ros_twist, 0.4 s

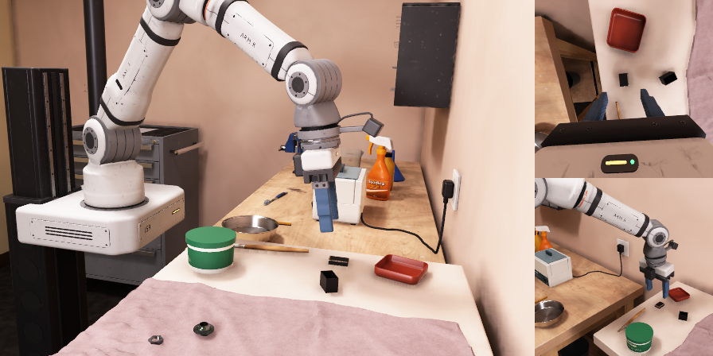R 630 -260 77, 17 1 -99, 0 -100 -1, 59. Camera 719 -1016 311, -25 94 -22, 97 26 3

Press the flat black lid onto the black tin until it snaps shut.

twist: {linear: {x: 0.032, y: -0.001, z: -0.090}, angular: {x: 0.02, y: -0.01, z: 0.00}}
gripper: {position: 0.038}
